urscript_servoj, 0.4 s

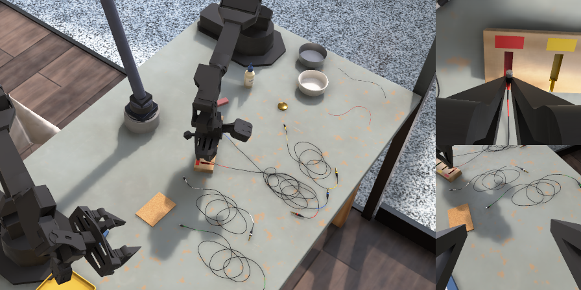R joints -22 -23 133 53 81 77, 311 -400 201, 24 75 -62, 93 -35 -7, 66. L joints 71 39 67 -6 75 100, 248 -15 40, 10 4 -99, -45 89 -1, 4. Camera 821 -881 1338, -34 54 -77, 81 59 5
servoj([-0.3865, -0.4070, 2.3209, 0.9181, 1.4201, 1.3371]) # right
rq_move(0) # right
servoj([1.2414, 0.6734, 1.1766, -0.1079, 1.3017, 1.7375]) # left
rq_move(239) # left

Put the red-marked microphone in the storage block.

servoj([1.2481, 0.6815, 1.1697, -0.1036, 1.3043, 1.7433]) # left
rq_move(247) # left
